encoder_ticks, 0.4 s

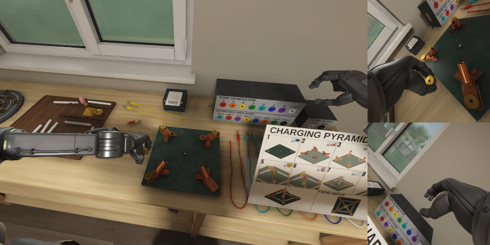R joints 86 92 -81 126 64 -19 30, 511 -289 371, 58 27 -77, 70 32 64, 28, tips 13 19 105, 20 59 105, 5 60 105, -8 34 55, -18 33 50. L joints 79 66 -109 130 28 -55 73, 434 204 101, 1 1 -100, -97 23 -1, 18, tips 12 -23 104, 20 -53 105, 6 -55 106, -8 -36 47, -19 -35 43. Torso joints 741. Base. Head 8 48. Camera 131 11 630, 66 9 -74, 14 -99 0
3024,3096,1125,3484,2772,1832,2391,28,13,19,105,20,59,105,5,60,105,-8,34,55,-18,33,50,2943,2802,809,3526,2372,1426,2877,18,12,-23,104,20,-53,105,6,-55,106,-8,-36,47,-19,-35,43,741,0,0,2048,2139,2594

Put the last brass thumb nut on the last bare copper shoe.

3024,3096,1126,3484,2774,1833,2389,28,13,19,105,20,59,105,5,60,105,-8,34,55,-18,33,50,2935,2593,827,3561,2374,1338,2897,4,14,-38,100,19,-47,103,5,-47,102,-8,-36,46,-18,-36,43,741,0,0,2048,2140,2594
